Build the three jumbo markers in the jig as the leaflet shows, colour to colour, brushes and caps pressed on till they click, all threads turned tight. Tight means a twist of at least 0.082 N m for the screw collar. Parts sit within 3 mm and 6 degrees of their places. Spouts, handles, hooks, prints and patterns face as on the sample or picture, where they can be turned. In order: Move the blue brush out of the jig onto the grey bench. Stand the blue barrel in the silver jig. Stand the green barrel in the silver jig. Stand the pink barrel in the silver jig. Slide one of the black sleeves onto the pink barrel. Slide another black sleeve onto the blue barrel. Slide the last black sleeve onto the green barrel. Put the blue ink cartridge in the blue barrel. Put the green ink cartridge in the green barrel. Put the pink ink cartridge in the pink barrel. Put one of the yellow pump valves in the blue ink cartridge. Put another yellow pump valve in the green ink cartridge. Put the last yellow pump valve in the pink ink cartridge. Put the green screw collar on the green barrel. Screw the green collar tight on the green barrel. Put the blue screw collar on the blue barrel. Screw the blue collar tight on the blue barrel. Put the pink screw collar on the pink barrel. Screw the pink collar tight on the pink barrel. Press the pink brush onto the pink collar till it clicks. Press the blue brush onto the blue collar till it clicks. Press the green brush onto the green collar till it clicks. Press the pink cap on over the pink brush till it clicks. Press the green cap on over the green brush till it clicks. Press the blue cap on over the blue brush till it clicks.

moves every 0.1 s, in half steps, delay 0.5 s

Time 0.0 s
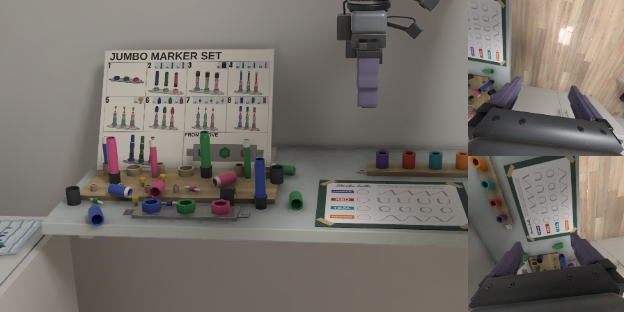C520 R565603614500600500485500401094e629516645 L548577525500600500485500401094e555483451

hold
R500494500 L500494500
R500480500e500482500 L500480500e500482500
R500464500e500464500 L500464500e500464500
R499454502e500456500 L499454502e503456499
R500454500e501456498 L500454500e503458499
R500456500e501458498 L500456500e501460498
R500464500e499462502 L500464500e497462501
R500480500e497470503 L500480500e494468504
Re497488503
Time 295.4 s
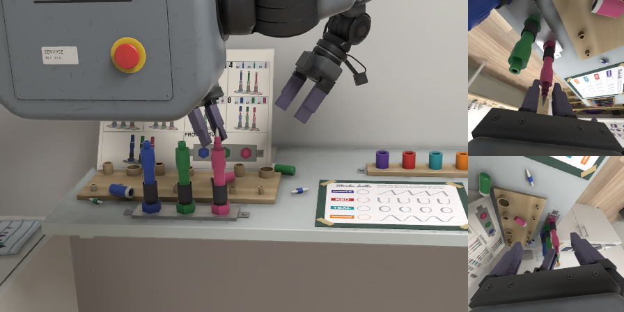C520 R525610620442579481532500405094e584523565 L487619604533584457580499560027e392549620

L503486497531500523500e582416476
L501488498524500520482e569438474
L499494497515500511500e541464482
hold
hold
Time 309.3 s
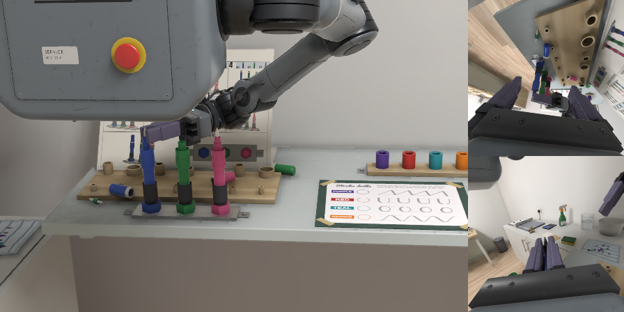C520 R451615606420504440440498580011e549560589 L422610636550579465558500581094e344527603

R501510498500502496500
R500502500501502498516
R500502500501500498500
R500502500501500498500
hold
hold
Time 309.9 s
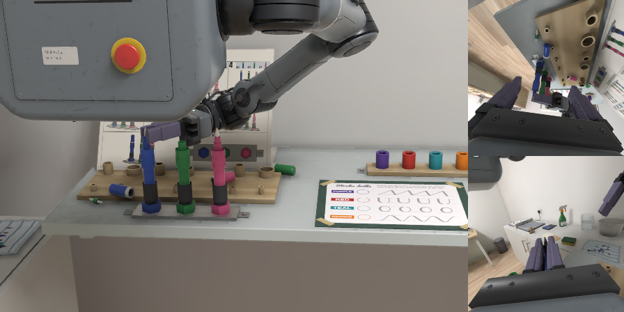C520 R451615606420503440440498580011e549561589 L422610636550579464558500581094e344527603

hold
hold
hold
R499494497
R495486496
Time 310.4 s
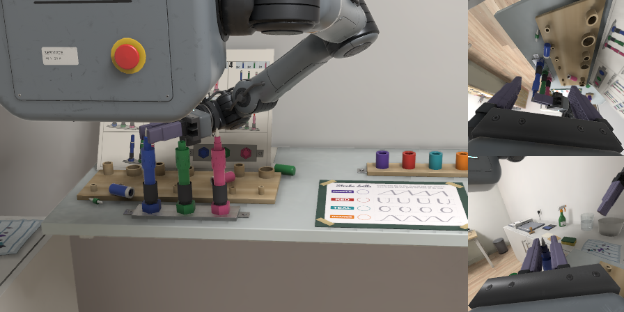C520 R451615606420503440440499580027e550561589 L422610636550579464558500581094e343527603

R495480496498500499500 L500500500
R495482496
hold
hold
R500500500501500498482
hold
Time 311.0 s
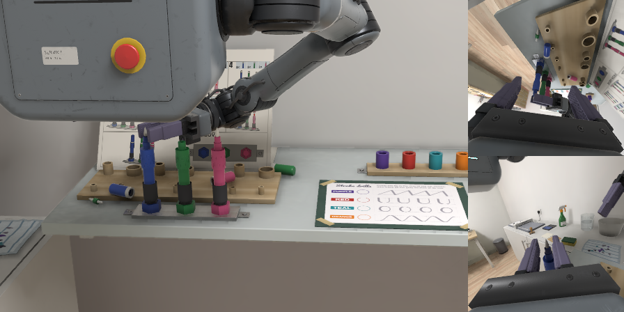C520 R451613606420504440440499580027e550560589 L422610636550579464558500581094e343527603

hold
hold
hold
hold
R500502500
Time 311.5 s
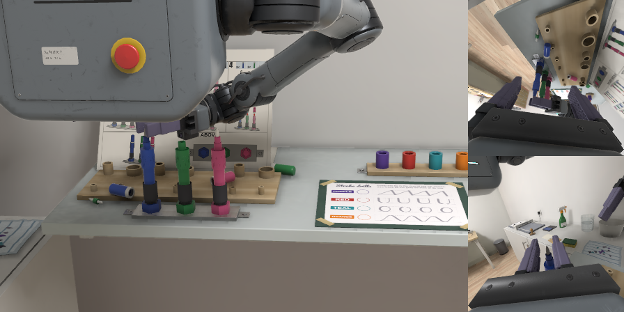C520 R450611605420504440440500580027e551558589 L422610636550579464558500581094e343527603

R500506500
R501512498501500498500
R501518498502500496500
R502522496502500496500
R503526495502500496497
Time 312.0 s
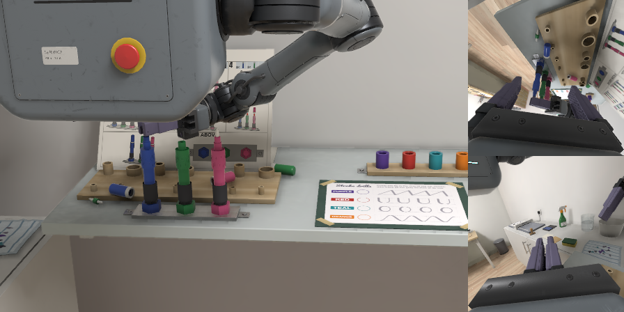C520 R450611605420504440440500580008e551558589 L422610636550579464558500581094e343527603

R503532493501500494500
hold
R505532494500502491509
hold
hold
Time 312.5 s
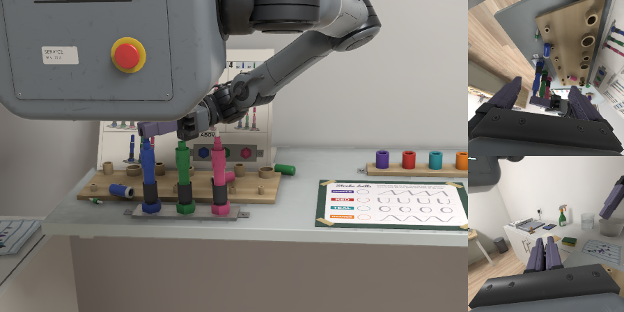C520 R450612605420505440440498580009e551558589 L422610636550579465558500581094e344527603

hold
hold
hold
R503522493497502492500
R503512495496502494500
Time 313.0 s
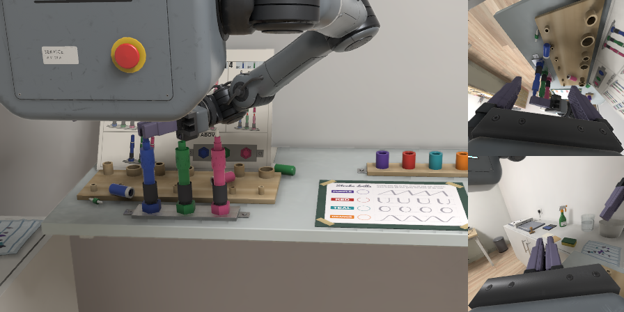C520 R450612606420505440439497580008e550558589 L422610636550579465558500581094e344527603

R502502496497502497500
R502494501499500497517
R502492501
hold
R500500500
hold
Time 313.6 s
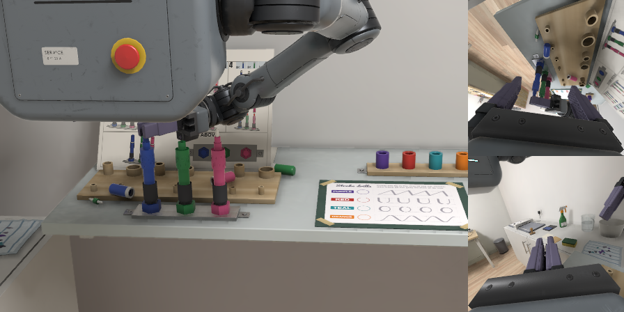C520 R450612605420504440440499580008e551559589 L422610636550579464558500581094e344527603

hold
hold
hold
R515494511 L501520494506500507460
R531486523496502498500 L501542483511502514460
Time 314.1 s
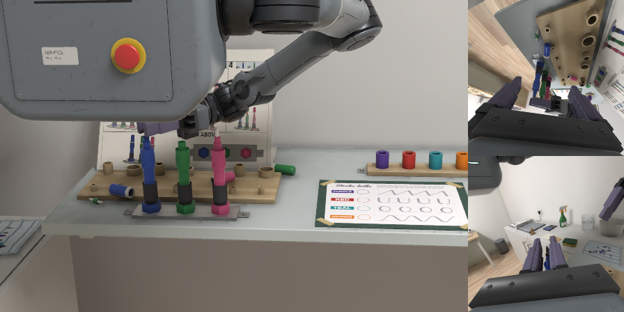C520 R450611605420504440440500580024e551558589 L422610636550579464558500581094e343527603

R549484527486504483500 L504568473518504524460
R557486524473504468500 L504588467525504531460e517508515
R554492516466506458500 L505594465528504535460e529512522
R547502508464510455500 L503594464528504535460e539518529
R541504506462512454500 L501594463528504535471e555526534
R540504505462512454500 L503588464526504534500e572526540
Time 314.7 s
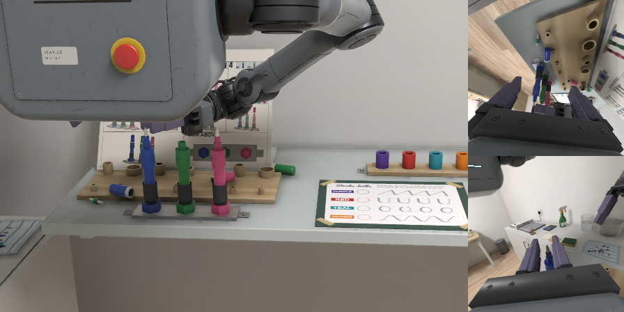C520 R453609608420504440440501580025e553557589 L422614634545583467559500581092e344528603

R541502506462514454500 L502568472521504527500e568526534
R541502506462516454500 L501544483514502517500
R541504506464518455500 L500524491507502510500
R540504505463520456500 L499506497503502503500
R541504506463522456500 L499500502
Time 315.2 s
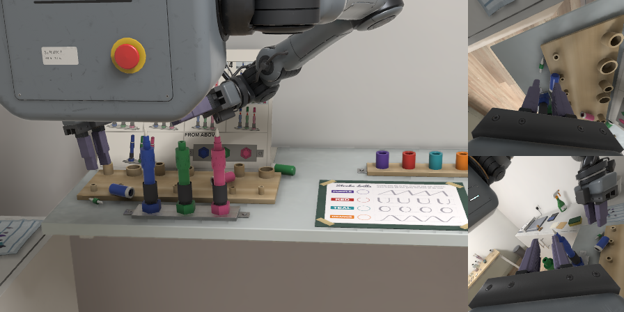C520 R467608612419517443456547577025e561548586 L423640624515598489562499578020e353533610

R541504506465524457500
R541502506465526457500
R541502506464528459500
R541502506466530460500
R541504506466530460500
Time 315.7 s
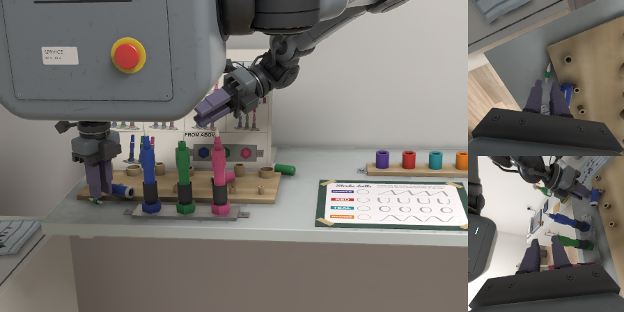C520 R479608613421532448497583555025e566540584 L424651620500600501564500577019e365537615

R543502507465532462500
R543502507467534463500
R541502506467536463500
R541504506466538464540
R543504507468540465540
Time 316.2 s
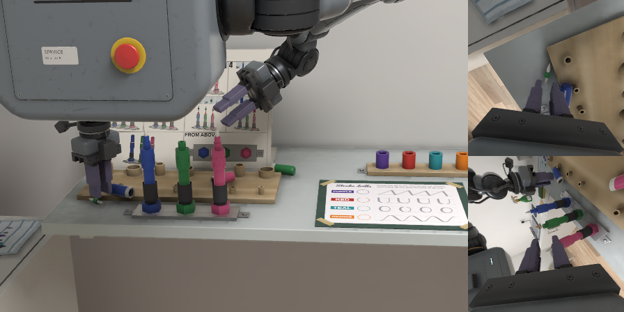C520 R491609615424547455543588518025e572536579 L423651620500600501564500577019e365537615

R543502507469540468540
R543502507470542469540
R541502506470544469540
R541502506469546471540
R543502507471546471538e514492480
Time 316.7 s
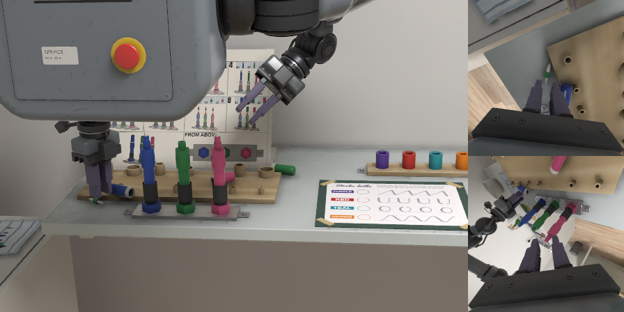C520 R503610617429559462570565471025e577533575 L423651620500600501564500577019e365537615

R543502507473546472500e515490481
R541500508474546475500
R532500506480538482500
R522502504488526488500
R511502501493514492500
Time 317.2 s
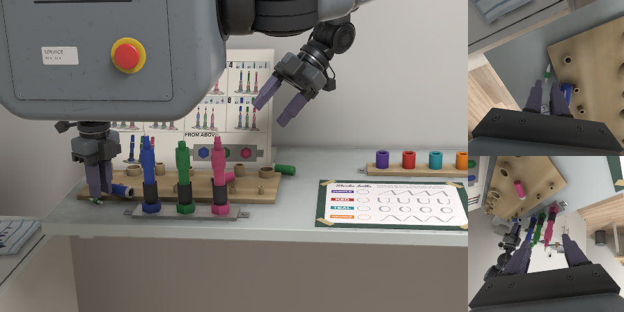C520 R515610619435570472562529427065e582533569 L423651620500600501564500577019e365537615

hold
hold
R500500500
hold
hold
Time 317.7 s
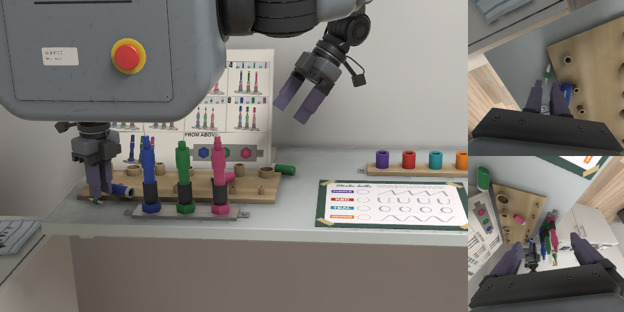C520 R525611620441578480533501406093e585532564 L424651620500600501564500577019e365537615

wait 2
L498512499500498500500
L498524499
L500530500
L500526500
L500516500
hold
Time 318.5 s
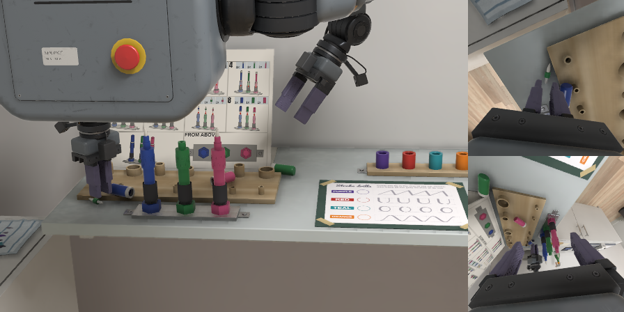C520 R525611620441579480531499405093e586532564 L423651620500600501564500577019e365537615

L500500500
L501500498500500500487
hold
hold
hold
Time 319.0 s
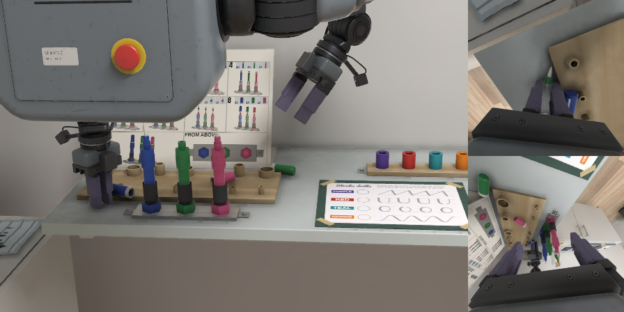C520 R525611620441579480532499405093e585532564 L423657620500600501564500577019e366542615

hold
hold
hold
L500500500500500500497
hold
hold
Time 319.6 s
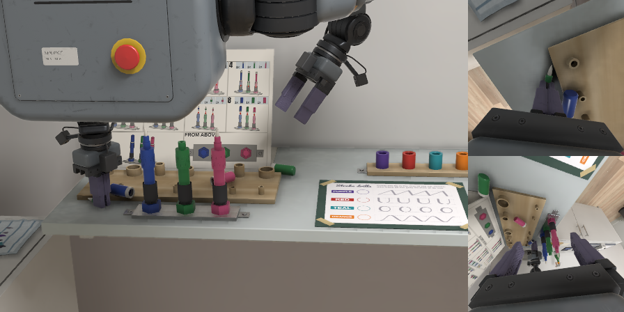C520 R525611620441579480532499405093e585532564 L423658620500600501564500577005e366542615

L498482495500498500507
L499470488
L497482477500498500500
L496502465498496499500
L496514474
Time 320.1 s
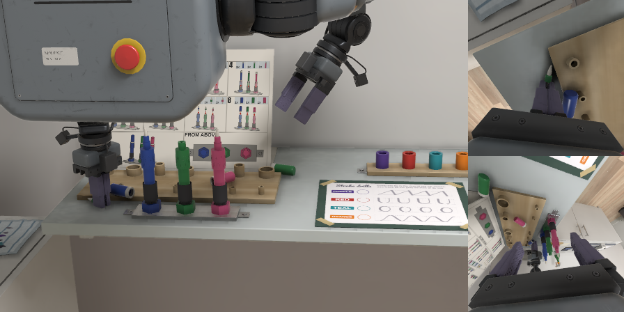C520 R525611620441579480532499405093e586532564 L423658620500600501564500577005e366542615

L500514491
L502512501
L500512500
L498508499
hold
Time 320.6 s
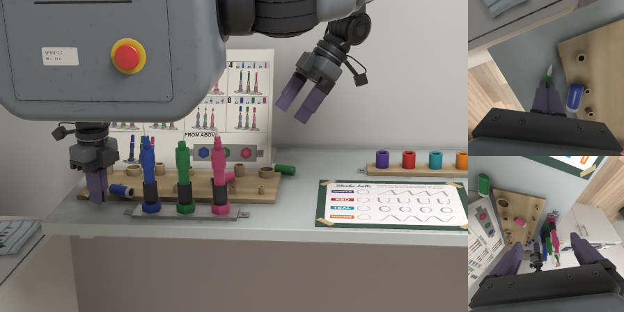C520 R525611620441579480532499405093e586532564 L423654615500600500562500579005e363541615

hold
hold
L500500500500500500515
hold
hold
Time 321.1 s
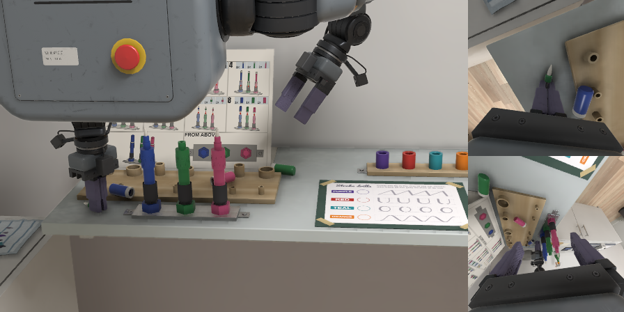C520 R525611620441579480532499405093e586532564 L423657613500600500562500579005e364543614

hold
hold
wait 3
L500488500
L498472504500500500510
L483462514499500497500
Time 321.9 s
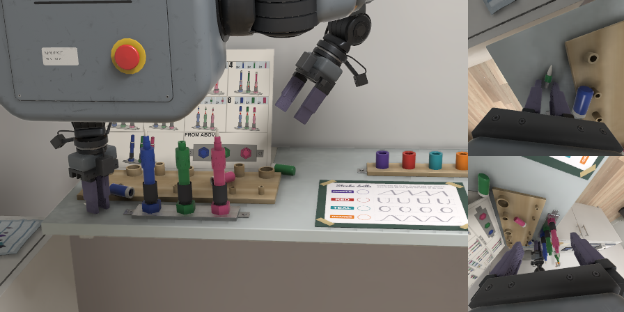C520 R525611620441579480532499405093e585532564 L423657613500600500562500579020e364543614

L469462523498502495500
L469482523497502497500
L480506515497500497500
L490512507
hold
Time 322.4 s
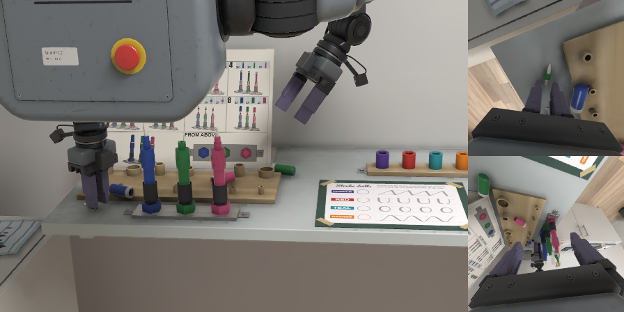C520 R525611620441579480532499405093e586532564 L422653614500600500562500579020e363541614

hold
hold
hold
hold
hold
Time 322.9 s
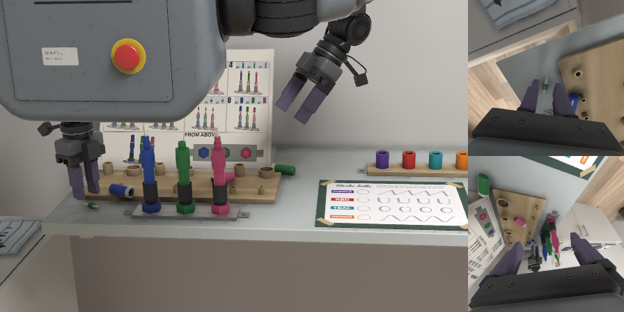C520 R525611620441579480531499405093e586532564 L416651618504600498562499578030e354538610

hold
L500512500
L500522500499500502500
L501526498
L500524500
L500516500
hold
L500500500
L500500500500500500479
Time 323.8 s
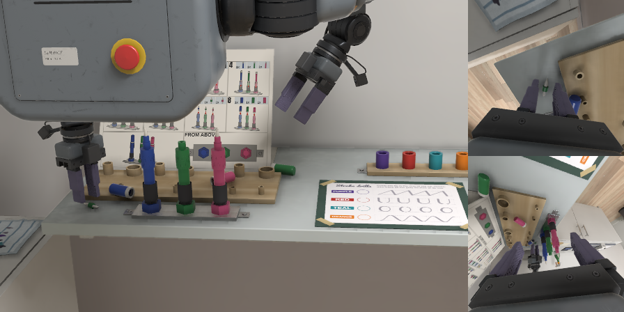C520 R525611620441579480532499405093e585532564 L416654618503600498562500578030e355540611

hold
L500500500
hold
hold
hold
L500500500500500500494
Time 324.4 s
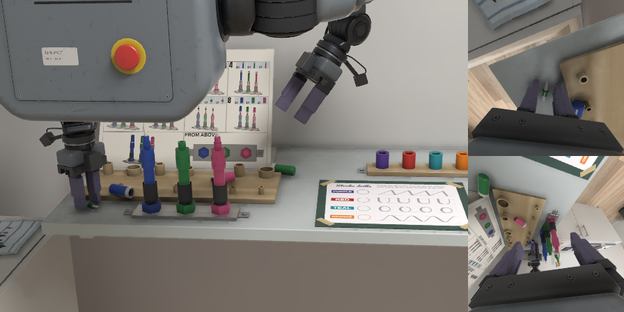C520 R525611620441579480532499405093e585532564 L416657618503600498562500578030e356542611

hold
hold
hold
L503480499499504497500
L505460498497510497500
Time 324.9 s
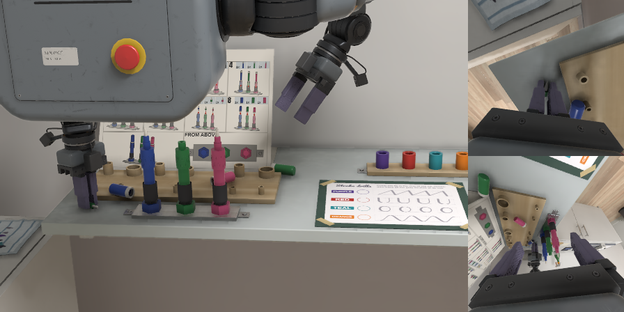C520 R525611620441579480532499405093e586532564 L416657618503600498562500578012e356542611

L515442496493528492500
L528432491487546485500
L531432490485554480500e494458495
L531434490486556478500
L533434491487556476500
L534436489488554473500
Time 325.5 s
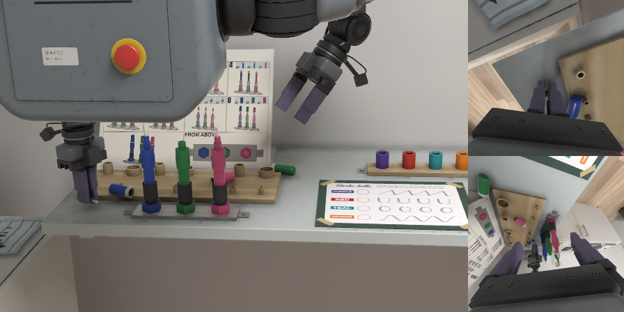C520 R525611620441579480532499405093e586532564 L417653618504600497565500576011e355540611

L531436490491552472500
L531438490492552470500
L533444491494552466500
L534452489496552465500e504482500
L533462491497548463500e508486502
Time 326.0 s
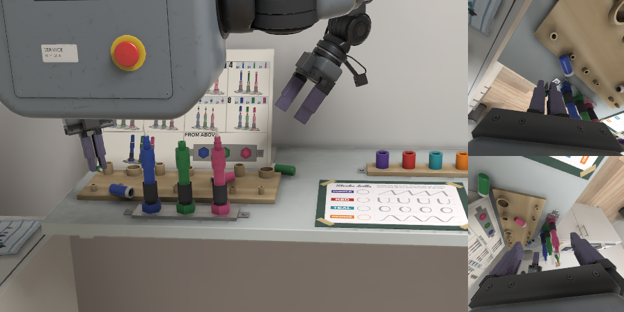C520 R525611620441579480532499405093e585532564 L424636616515597482591493541011e353529609

L533470491498548462500
L531476490500546461500
L531478490501544459500
L531476490502542457500
L532474493504542453500
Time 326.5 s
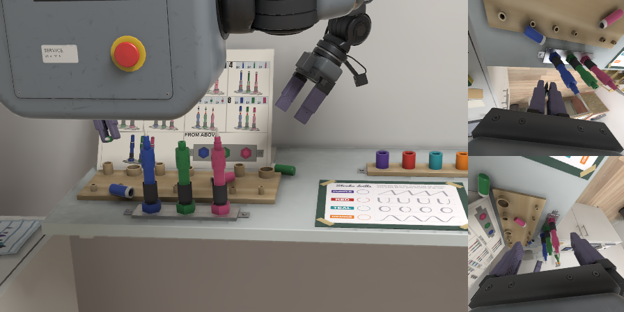C520 R525611620441579480532499405093e585532564 L434618613530587462592463489011e352524608

L532476493504540453500
L530476492505536452500
L531474490505534450500
L530476492508532449500
L532482493509530447500
